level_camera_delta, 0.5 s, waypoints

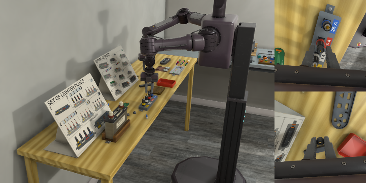R 72 755 2185, 0 100 0, 97 0 24, 17. L 84 781 1819, 0 100 0, 98 0 -18, 25. Base. Camera 1661, 0 40 92, 100 -1 0

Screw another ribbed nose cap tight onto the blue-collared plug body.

R500501500500500500496 L500501500500453500489 B500500500
